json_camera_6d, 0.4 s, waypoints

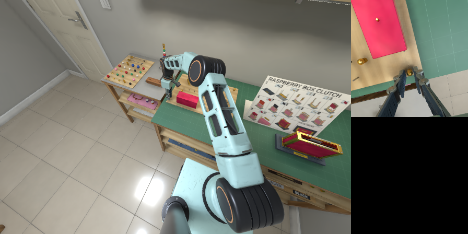R -47 -157 895, 0 52 85, -39 79 -48, 22. Base. Camera 720, 0 -52 -85
{"arm": {"position": [-0.047, -0.157, 0.895], "rotation": [0.921, 0.332, -0.203, -0.389, 0.785, -0.482], "gripper": 0.022}, "base": [0.000, 0.000, 0.000]}

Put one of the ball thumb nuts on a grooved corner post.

{"arm": {"position": [-0.047, -0.156, 0.896], "rotation": [0.922, 0.331, -0.201, -0.388, 0.786, -0.481], "gripper": 0.022}, "base": [0.000, 0.000, 0.000]}
